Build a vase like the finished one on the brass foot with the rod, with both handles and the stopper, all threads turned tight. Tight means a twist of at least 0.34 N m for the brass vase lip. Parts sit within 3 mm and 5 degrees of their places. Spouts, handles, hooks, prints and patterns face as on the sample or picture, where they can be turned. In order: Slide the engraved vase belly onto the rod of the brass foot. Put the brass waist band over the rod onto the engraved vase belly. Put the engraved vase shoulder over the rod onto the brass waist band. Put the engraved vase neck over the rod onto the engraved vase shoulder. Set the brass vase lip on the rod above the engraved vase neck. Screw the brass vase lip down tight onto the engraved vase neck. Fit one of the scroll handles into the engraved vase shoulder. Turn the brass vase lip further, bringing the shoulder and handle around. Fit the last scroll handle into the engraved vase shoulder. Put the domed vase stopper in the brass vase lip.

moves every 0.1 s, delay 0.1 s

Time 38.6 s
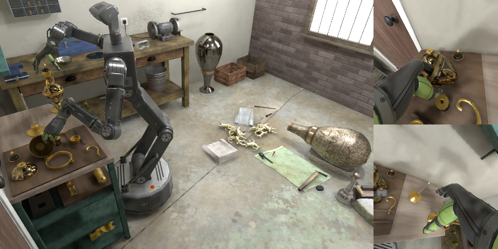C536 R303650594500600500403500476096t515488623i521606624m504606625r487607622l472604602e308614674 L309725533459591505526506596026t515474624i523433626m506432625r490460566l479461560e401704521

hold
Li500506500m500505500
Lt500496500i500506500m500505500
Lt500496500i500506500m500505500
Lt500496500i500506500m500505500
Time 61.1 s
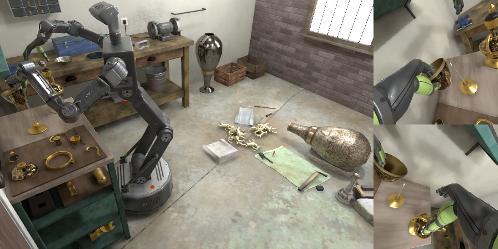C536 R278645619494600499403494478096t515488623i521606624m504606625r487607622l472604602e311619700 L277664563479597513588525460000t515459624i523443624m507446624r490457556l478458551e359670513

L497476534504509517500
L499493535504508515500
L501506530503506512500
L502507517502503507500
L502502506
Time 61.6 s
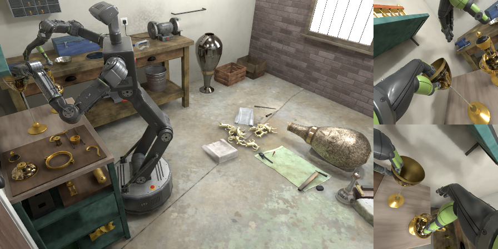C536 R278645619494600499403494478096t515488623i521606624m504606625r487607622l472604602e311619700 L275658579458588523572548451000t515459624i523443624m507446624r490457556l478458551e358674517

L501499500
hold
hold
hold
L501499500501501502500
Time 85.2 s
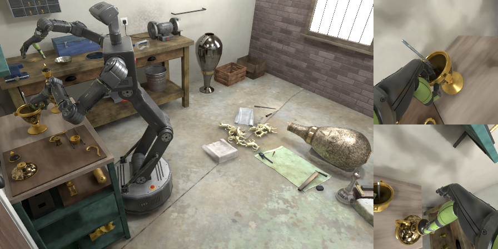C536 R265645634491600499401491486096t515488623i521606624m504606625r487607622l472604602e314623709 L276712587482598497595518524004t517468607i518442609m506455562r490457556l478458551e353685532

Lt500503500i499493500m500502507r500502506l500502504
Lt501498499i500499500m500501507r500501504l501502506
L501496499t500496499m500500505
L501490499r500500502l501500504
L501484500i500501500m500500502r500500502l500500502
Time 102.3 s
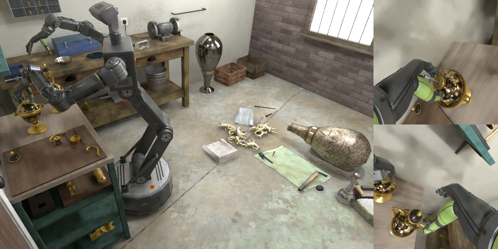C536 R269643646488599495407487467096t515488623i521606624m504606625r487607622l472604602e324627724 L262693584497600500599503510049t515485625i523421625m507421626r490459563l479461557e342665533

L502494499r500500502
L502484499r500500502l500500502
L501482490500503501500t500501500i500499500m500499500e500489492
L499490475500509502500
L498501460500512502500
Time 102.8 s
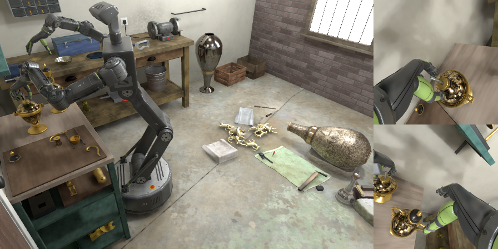C536 R269644647488599495407487467096t515488623i521606624m504606625r487607622l472604602e324627724 L261688581497600500600503507050t515485625i523421625m507421626r490460566l479461559e341662532

L498510453501513503500
L504517454501514503500
L512520457500514503500
L522521463500514503500
L533522472500514503500
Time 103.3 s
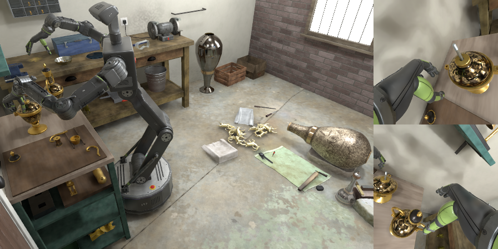C536 R269643646488599495407487467096t515488623i521606624m504606625r487607622l472604602e324627724 L263696558492600502598508482050t515486625i523420625m507421626r490460566l479461559e354666516

L541522480500514503500e543508470
L544520486501513503500e543504473
L546519491501513502500
L547519494501514502500
L547518494502514502500
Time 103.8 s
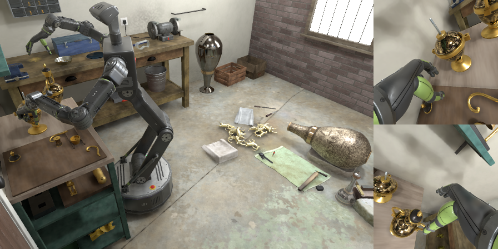C536 R269643646488599495407487466096t515488623i521606624m504606625r487607622l472604602e324627724 L285708550488599506589513457050t515486625i523420625m507421626r490460566l479461559e377669500

L547517493502514502500
L546517491501514502500
L545518488501514502500
L536521488502512502500
L521526491502509502500
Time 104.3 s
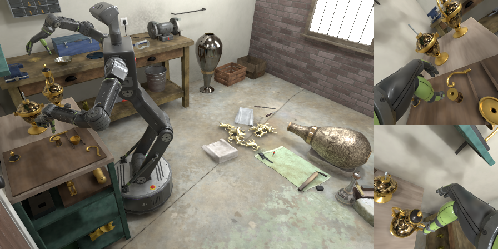C536 R269643646488599495407487466096t515488623i521606624m504606625r487607622l472604602e324627724 L310718544486598512575519437050t515486625i523420625m507421626r490460566l479461559e400665492

L509523496501506501500
L503511499
hold
L501499501
L501499501
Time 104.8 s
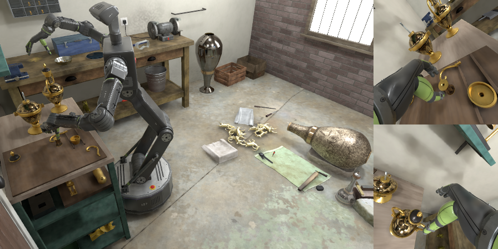C536 R269643646488599495407487466096t515488623i521606624m504606625r487607622l472604602e324627724 L313725543485598515570521432050t515486625i523420625m507421626r490460566l479461559e405666492

L501503502
L501510503499500499500
L501515503
L500516502
L501517501
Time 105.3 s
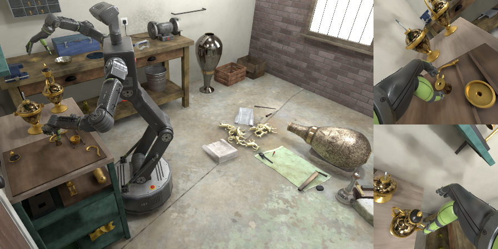C536 R269643646488599495407487467096t515488623i521606624m504606625r487607622l472604602e324627724 L313730544487598514570520432050t515486625i523420625m507421626r490460566l479461559e404668493

L501517501
L501513501
hold
hold
L501499500t500495500i500505500m500505500
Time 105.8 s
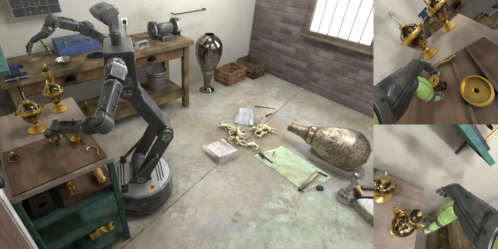C536 R269643646488599495407487466096t515488623i521606624m504606625r487607622l472604602e324627724 L313737544487598514570520432050t515486625i523420625m507421626r490460566l479461559e403671494

hold
Lt500495500i500505500m500505500
Lt500495500i500505500m500505500
Lt500495500i500505500m500505500
Lt500495500i500505500m500505500
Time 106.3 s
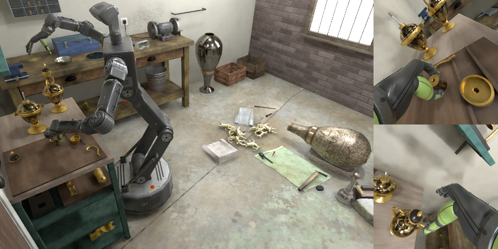C536 R269643646488599495407487467096t515488623i521606624m504606625r487607622l472604602e324627724 L313737544486598514570520432037t515480625i523427626m507428626r490460566l479461559e403671494

Lt500495500i500505500m500506500
Lt500495500i500505500m500506500
Lt500494500i500505500m500506500
Lt499499500i500506500m500501500
Lt500496499i500502500m500502499
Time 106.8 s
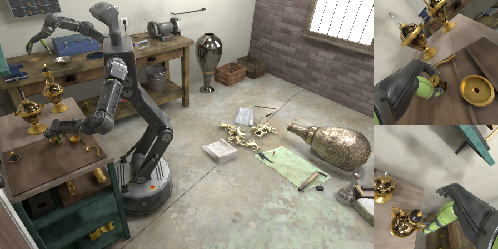C536 R269643646488599495407487467096t515488623i521606624m504606625r487607622l472604602e324627724 L313737544486598514570520432025t515474625i524434626m507434626r490460566l479461559e403671494

Lt500490497i500503499m500505498r500500499l500500499
Lt501484496i499505498m499507497r500500497l501500497
Lt502483496i499507498m499508497
L500497500t502484496i499508498m499509497r500500497
L500492501r500500497l501500498
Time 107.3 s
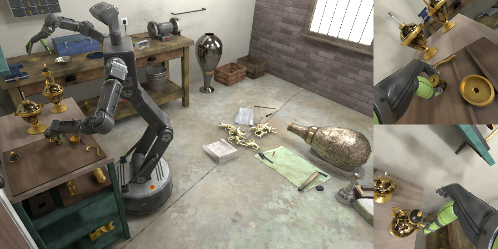C536 R269643646488599495407487467096t515488623i521606624m504606625r487607622l472604602e324627724 L313737544487598514570520432023t515472625i524435626m506435625r490460563l479461557e403671494

L501485501m500508497l500500498
L501482500r500500497l500500498
L501483500r500500497l500500498
L501489501
Lr499499498l500499498
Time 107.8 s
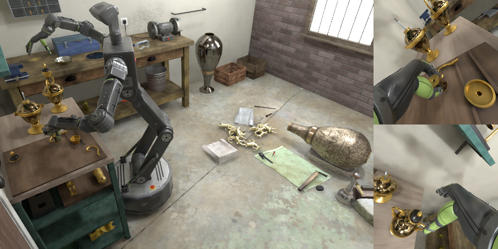C536 R269643646488599495407487466096t515488623i521606624m504606625r487607622l472604602e324627724 L313730544486598514570520432022t516473625i524436626m506435625r491460559l479461554e404669493

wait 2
Lr500499498l500499499
hold
L500499502
hold
L501498501r500498499l500499499
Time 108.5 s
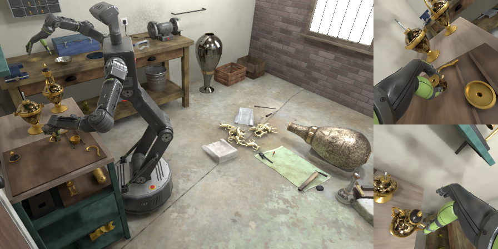C536 R269643646488599495407487467096t515488623i521606624m504606625r487607622l472604602e324627724 L313730544486598514570520432022t516473625i524436626m506435625r490458556l478459551e404668493

hold
hold
L497490503
L492481507e491495499
L483474514
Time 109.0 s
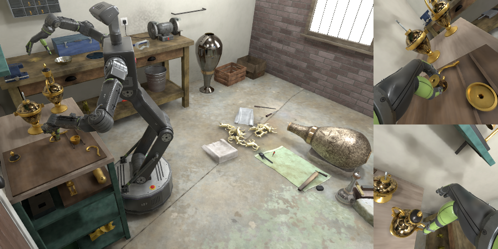C536 R269643646488599495407487466096t515488623i521606624m504606625r487607622l472604602e324627724 L312727545486598514570520432022t516473625i524436626m506435625r490457555l478458551e403668493

L475471520
L472467522
L472465521
L474464520
L476462519
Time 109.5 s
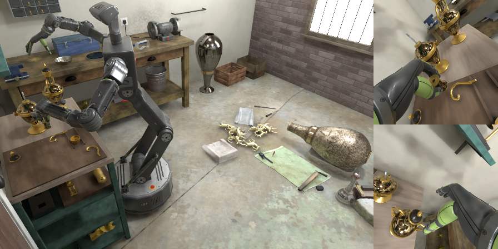C536 R269643646488599495407487467096t515488623i521606624m504606625r487607622l472604602e324627724 L298711555487598514570519431022t516473625i524436626m506435625r490457555l478458551e390669495

L478461519500500501500
L479461518
L479460517
L479459517
L479460518501500501500e469484513
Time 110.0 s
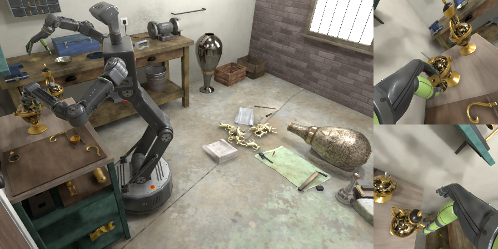C536 R269643646488599495407487467096t515488623i521606624m504606625r487607622l472604602e324627724 L286691564486598513570519431022t516473625i524436626m506435625r490457555l478458551e373666501

L479460518
L478462519
L476464521
L473470524
L471478526
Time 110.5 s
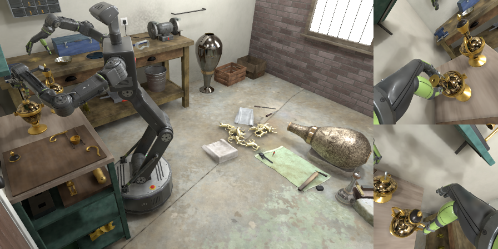C536 R269643646488599495407487467096t515488623i521606624m504606625r487607622l472604602e324627724 L273671575486598514570520432022t516473625i524436626m506435625r490457555l478458551e356657510

L473491525
L479502519
L489504510500499501500
L498501503
Lt500484496m500507498
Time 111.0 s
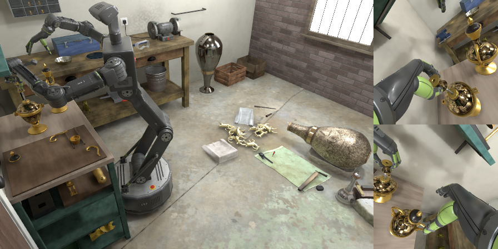C536 R269644646488599495407487467096t515488623i521606624m504606625r487607622l472604602e324627724 L261669585486598514571520432022t516473625i524436626m506435625r490457555l478458551e345653522

hold
hold
Li498508497
L502499499
L502499498
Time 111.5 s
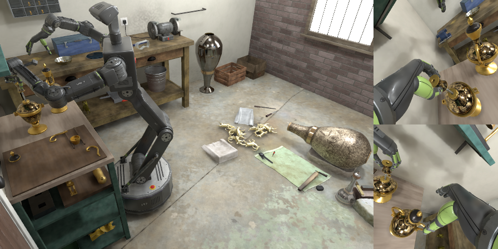C536 R269643646488599495407487467096t515488623i521606624m504606625r487607622l472604602e324627724 L261669585485598514570520432022t515473625i524436625m506435626r490457555l478458551e345653522

hold
hold
hold
L502499499499500499500
L502499500498500498500
L501499501497500497500
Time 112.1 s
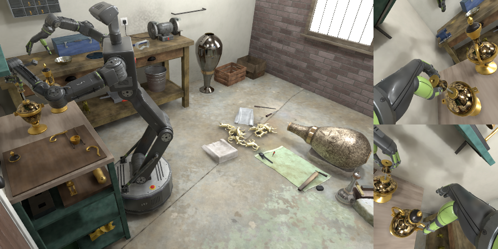C536 R269643646488599495407487467096t515488623i521606624m504606625r487607622l472604602e324627724 L262669584486598513571519432022t515473625i523436625m506435626r490457555l478458551e345653522

hold
L502501500499501499500
L502503499
L502504499
L501504499
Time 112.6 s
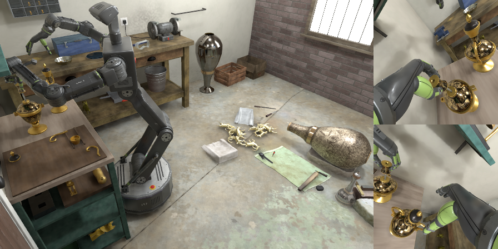C536 R269643646488599495407487467096t515488623i521606624m504606625r487607622l472604602e324627724 L262670585489599510571515431022t515473625i523436625m506435626r490457555l478458551e344652523

L501504499t502484495i499507498
L502506500
L502512500
L502518499
L502521499
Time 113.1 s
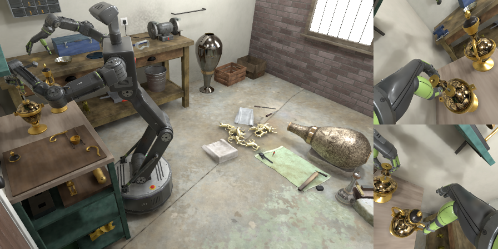C536 R269643646488599495407487467096t515488623i521606624m504606625r487607622l472604602e324627724 L262675585489599510571515431022t515473624i523436625m506435626r490457555l478458551e344654523

L502520500
L502515500e501505500
L502509499
L502505499
L502505499
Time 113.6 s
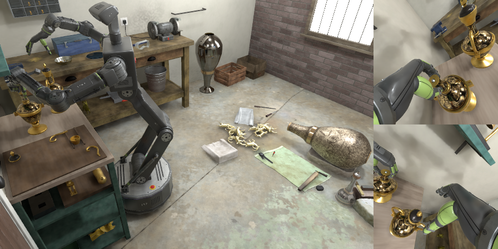C536 R269643646488599495407487467096t515488623i521606624m504606625r487607622l472604602e324627724 L262684585489599510571515431022t515473624i523436625m506435626r490457555l478458551e346658522

hold
L501500499
hold
hold
L502499500t502488497i499506499m500505498
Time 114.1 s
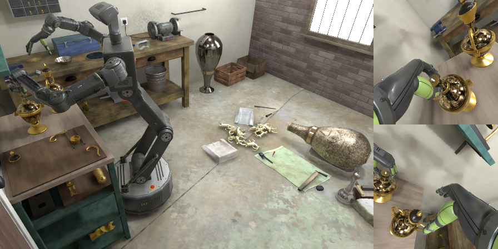C536 R269643646488599495407487467096t515488623i521606624m504606625r487607622l472604602e324627724 L262686585489599510571515431022t515473624i523436625m506435626r490457555l478458551e346659523

Lt501496499i500502499m500502499
Lt500501500i500499500m500499500
Lt500503500i500497500m500497500
Lt500505500i500495500m500495500
Lt500514500i500485500m500485500r500502504l500502504
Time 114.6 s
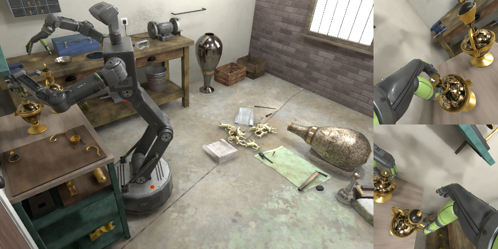C536 R269643646488599495407487467096t515488623i521606624m504606625r487607622l472604602e324627724 L262686585489599510571515431027t515475624i524433625m506433626r490457555l478458551e346659523

Lt500511500i500488500m500487500r500504505l500501503
Lt500507500m500492500r500501505l501502506
Lr500501503
Ll500500503
Lr500500502l500500502
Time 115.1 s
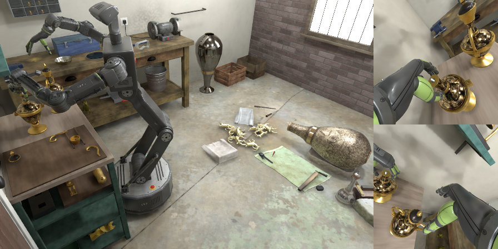C536 R269643646488599495407487467096t515488623i521606624m504606625r487607622l472604602e324627724 L262686585489599510571515431051t515486625i524420625m506420626r490460562l478460557e346659523

Lr500500502l500500502
Lr500500502l501501502
Lr500500502
Lr500500502
Lr500500502
Rr500499500
Ri501500500m501500500r500480501l501492504
Ri502500500m502500500r501448487l503463506
Ri502500500r502437457l507439486
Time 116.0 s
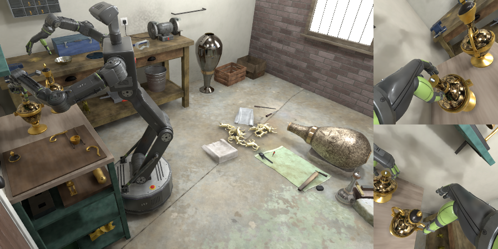C536 R269643646488599495407487467096t515488623i522606624m504606625r487594623l472599605e324627724 L262686585489599510571515431051t515486625i524420625m506420626r490460566l479461559e346659523

Rr502458447l506446460
Rr502486460l505473455
Rr501499487l501496473
Rr500500498l500500491
Rr500500498
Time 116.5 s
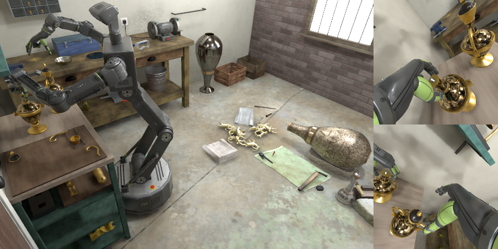C536 R269643646488599495407487467096t515488623i523606624m506606625r490540569l479539564e324627724 L262686585489599510571515431051t515486625i524420625m506420626r490460566l479461559e346659523

Rr500500498l500500498 Lt500502500i500496501m500499500r500500501
Rr500500498 Lt500510501i499488502m500492501r500503512l500501504
Rr500500498l500500498 Lt500519500i498480500m499483500r498488541l501499526
Rl500500498 Lt500522498i498481498m498478499r496456554l497476546
Lt500516498i498486497m498482499r496438541l492441540
Lt500509498r499450516l491440518
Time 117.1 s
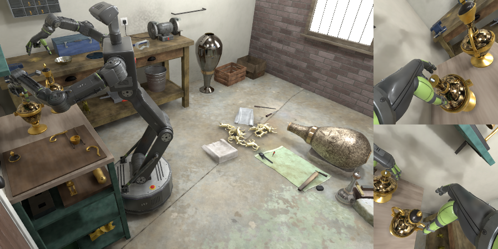C536 R269643646488599495407487467096t515488623i523606624m506606625r490540566l479539560e324627724 L262686585489599510571515431092t515506624i522399625m505401626r488436617l477452598e346659523

Lr501474501l497461497
Lr501487498l500485494
Ll501493496
hold
Ll500498499
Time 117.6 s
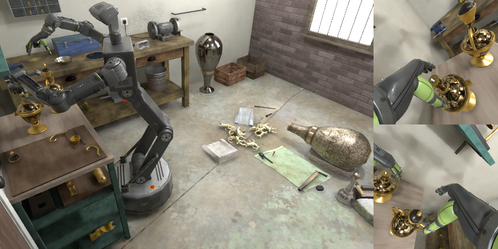C536 R269643646488599495407487467096t515488623i523606624m506606625r490540566l478539560e324627724 L262686585489599510571515431096t515512623i521394624m504394626r487394622l472397603e346659523

hold
hold
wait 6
R504505492498502499500t500502501i501497501m500498500 L501487499
R508513483495504498500t500512501i501485501m500488500 L503476498t500489502i500508502m500505500r500506500l500504502
R512522473493506496500t500511501 L511468494499502500500t500484502i500516502m500511500r500512500l500509505
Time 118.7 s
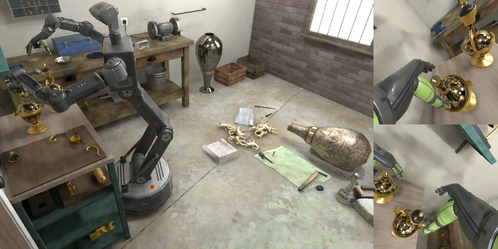C536 R270645644489599493406487469096t515489623i524604625m506605625r490540566l478539560e323627724 L262683585489599510571515431096t515512623i521394624m504394626r487393622l472396602e346659523

R515528467490509496500t500513501i500489500m500488500 L523470488498505499500t500486501i500515501m500511500r500511500
R518532465489510496500t500512500m500488500 L535479480499507498500t500496500m500511500r500510500l500506503
R520535467489509496500t500505500i500495500m500494500 L543494476499507498500t500498500m500504500r500504500
R521537470488509497500t500504500m500495500e491515488 L546508476499508498500i500499500m500499500r500504500l501504502
R521538472488510498500t500503500i500496500m500497500e491517488 L546519479498508498500t500494500i500501500m500499500
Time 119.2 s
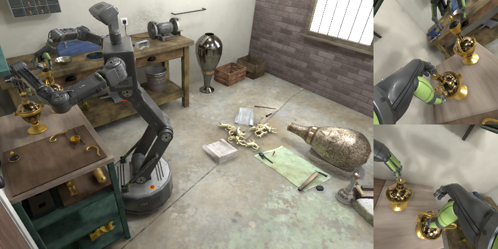C536 R278662627494597476401490486066t515506625i524587626m506587625r490540566l478539560e318633718 L277673576491599509564512424073t515498625i521411626m504408626r488408622l472405607e352655513

R522539473488510498500t500506500i500499500e489524484 L544527482498508498500t500501500i500499500e534512476
R522539474488510497500t501520498i499492500m500491499r500500498l501501498e489529481 L541532484498508498500t500496500i500502500m500503500e534511479
R522538475488510498500t500506500i500496500m500496500r500500499l500500499e491531480 L538533485498507498500t500501500i500500499m500503500
R523541475488510499500t499496500i500501500m501501500r500500501l501500500e492534478 L538536486498507497500t500496500i500501500m500500499
R523540475487510500500i500504500l500500501 L537535486498508498500t500502500i500499500m500501500
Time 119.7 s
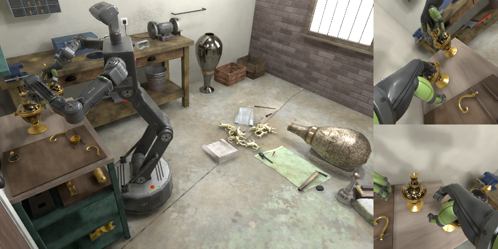C536 R290683612491590456400493506047t516519624i524581626m506580625r490540565l479539559e313646709 L299689566495600506553508415069t515494625i521411625m504409626r488410622l473408608e371661501

R523541475487510500500r500500501 L538536486498508498500m500501500
R521540476488510501500t500497500 L538533485498507499500
R519542477488510501500e506543473 L538532484498507499500
R516544479488510502500e510542475 L539531483498508498500
R512546481488509502500e515542479 L540530482498508498500
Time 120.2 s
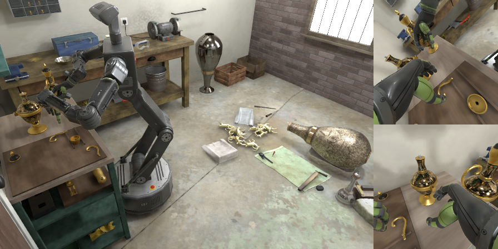C536 R300705597481577439403496526060t515510624i523584626m507584625r490540566l479539560e313669695 L320708557499600503540504409071t515496625i521411625m504410625r488410622l473408608e390664494

R502547489488509503500e518537489 L539529480498507499500
R489544498488510503500e523534501 L536528481498507499500
R475532512488510503500e528531516 L527530486498506499500
R463520523488510504500e531527526 L516529492499504499500
R456513528488510505500e531524526 L507518497499502499500
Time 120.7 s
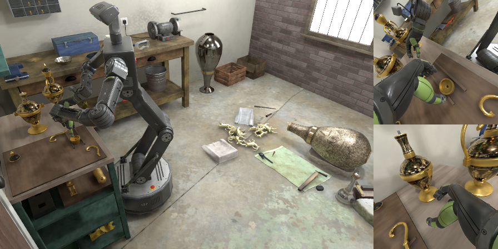C536 R295726595466561429410499543060t515509625i523584626m507584625r490540566l479539560e323688692 L337724547501600501528500404071t515496625i521411625m504410625r488410622l473408608e406660490

R455512525489510505500e529522517 L502505500
R461513516491508505500e525521503 L501500501
R470514506494506504500e520519492
R484508501497503502500e512512492
R494501501
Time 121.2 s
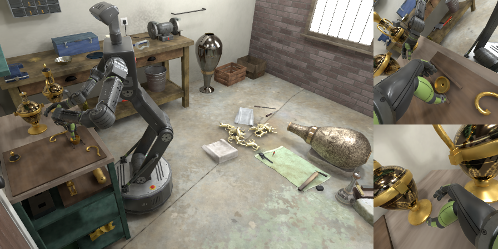C536 R275734603452547426417501555060t515509625i523584626m507584625r490540566l479539560e338700697 L338728547501600500527500404071t515496625i521411625m504410625r488410622l473408608e407661490

hold
hold
hold
L500498501
R499498501 L500498502
R499498501 L500498503
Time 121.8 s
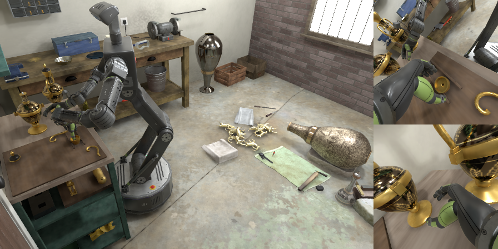C536 R274734603451547426417500555060t515509625i523584626m507584625r490540566l479539560e339701696 L338728547501600500527500404071t515496625i521411625m504410625r488410622l473408608e407661490

hold
hold
hold
L500505501500501501500
L500511502
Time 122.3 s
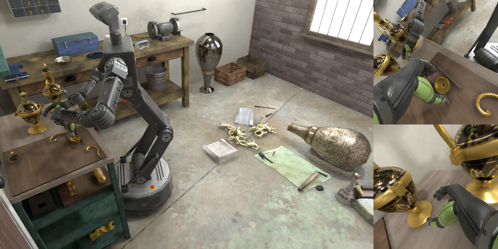C536 R274734603451547426417500555060t515509625i523584626m507584625r490540566l479539560e339701696 L338727547501600500527500404071t515496625i521411625m504410625r488410622l473408608e406661491

L500514502
L500514502
L501513501
L501512501
L501507501
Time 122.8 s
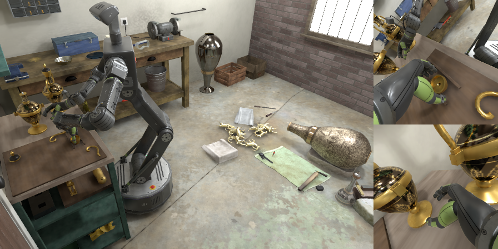C536 R274734603451547426417500555060t515509625i523584626m507584625r490540566l479539560e339701696 L338735548501600500527500404071t515496625i521411625m504410625r488410622l473408608e406664492

hold
hold
L500499501t500497500i500505500m500505500r500505500l500506501
Ll500507501
Lm500505500r500505500l500506500
Lt500497500i500505500m500505500r500505500l500504500
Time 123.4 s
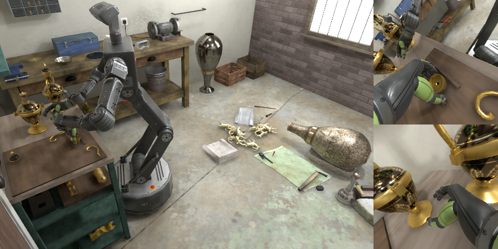C536 R274734603451547426417500555060t515509625i523584626m507584625r490540566l479539560e339701696 L338737548501600500527500404065t515494625i521414625m504414625r488413622l473414609e405665492

Li500505500m500505500r500505500l500505500
Lt500497500i500505500m500505500r500505500l500505500
Lt500497500i500505500m500505500r500505500l500505500
Lt500497500i500505500m500505500r500505500l500505500
Lt500496500i500505500m500505500r500505500l500505500
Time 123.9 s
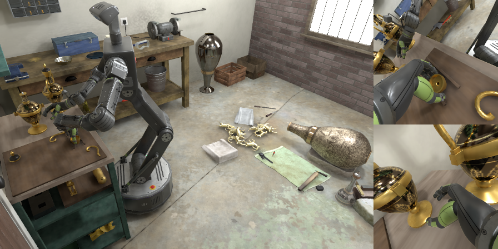C536 R274734603451547426417500555060t515509625i523584626m507584625r490540566l479539560e339701696 L338737548501600500527500404055t515490625i521421625m504421626r488420622l473421609e405665492

Lt500496500i500499500m500502500r500505500l500505500
Li500502499r500505500l500502500
Lt500487499i500507499m500503499
Lt501479497i500511498m500506498
Lt501478496i500511498
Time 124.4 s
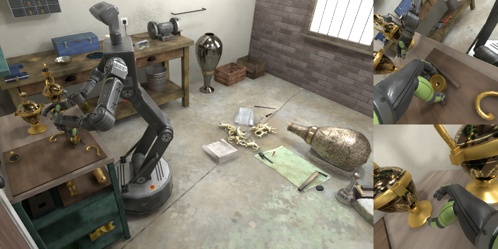C536 R274734603451547426417500555060t515509625i523584626m507584625r490540566l479539560e339701696 L338737548501600500527500404050t515488625i521423625m504423626r488428622l473427609e405665492

L501498501t501477496i500513498m500509498r500502500l500502500
L501492501i499514498
L501485502t501479496m500510498r500502500
L500482502
L501482501
